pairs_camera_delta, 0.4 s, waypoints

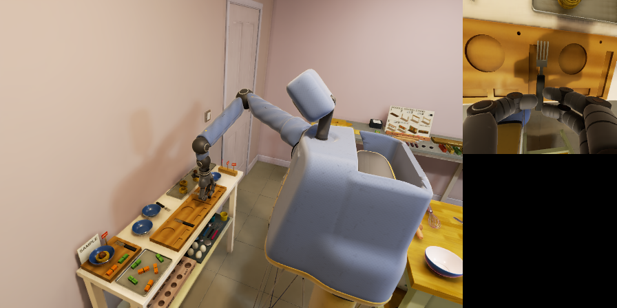R -144 253 1503, 2 82 57, 40 -53 75, 7, tips 0 -15 158, 15 14 160, -15 14 159. Base. Camera 994, 5 -89 -46

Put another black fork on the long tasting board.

position x=-5 y=+32 z=+8 rotation rx=-0.5 ry=-0.5 rz=-0.1 grip=-7 thumb thumb_x=+0 thumb_y=+3 thumb_z=-2 index index_x=+0 index_y=-3 index_z=-2 middle middle_x=+0 middle_y=-2 middle_z=-1 | base forward=+0 left=+0 turn_left=+0.0
